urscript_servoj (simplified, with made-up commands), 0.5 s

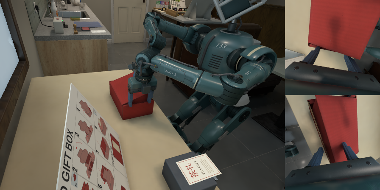R joints 107 18 -101 98 84 -77 -11, 498 -17 913, 37 2 -93, 93 3 37, 62. L joints 90 27 -83 76 92 -93 -38, 547 124 892, 1 -9 -100, -100 -5 0, 79. Torso joints 282. Base. Camera 787 700 1334, -33 -77 -54, -93 35 8
right: servoj([1.8704, 0.3186, -1.7700, 1.7137, 1.4714, -1.3404, -0.1863])
right: rq_move(111)
left: servoj([1.5759, 0.4757, -1.4439, 1.3230, 1.6029, -1.6233, -0.6699])
left: rq_move(71)
set_torso([0.282])
set_base([0.000, 0.000, 0.0000])

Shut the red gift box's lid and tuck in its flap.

right: servoj([1.7625, 0.2425, -1.7066, 1.4082, 1.7644, -1.4928, -0.4611])
left: servoj([1.5659, 0.4747, -1.4517, 1.3245, 1.5968, -1.6162, -0.6685])
left: rq_move(70)
set_base([0.000, 0.000, -0.0001])
